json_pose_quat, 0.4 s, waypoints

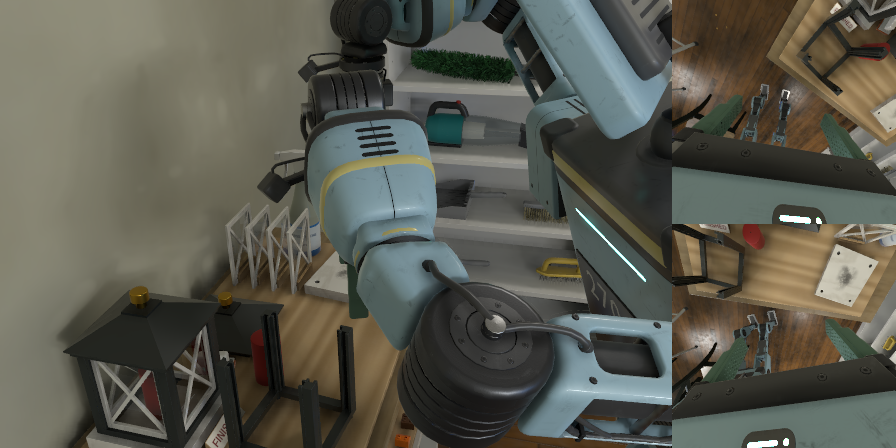R 373 -367 408, 0 0 -100, 0 -100 0, 110. L 431 -28 379, 0 0 -100, 0 -100 0, 110. Base. Camera 489 627 783, -6 -89 -45, -100 9 -5
{"right": {"position": [0.373, -0.367, 0.408], "rotation": [0.000, -1.000, 0.000, 0.001], "gripper": 0.110}, "left": {"position": [0.431, -0.028, 0.379], "rotation": [0.000, 1.000, 0.000, -0.001], "gripper": 0.110}, "base": [0.000, 0.000, 0.000]}

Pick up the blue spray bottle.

{"right": {"position": [0.372, -0.367, 0.409], "rotation": [0.001, -1.000, 0.000, 0.000]}, "left": {"position": [0.430, -0.029, 0.380], "rotation": [0.000, 1.000, 0.000, 0.000]}, "base": [-0.009, -0.022, 0.021]}
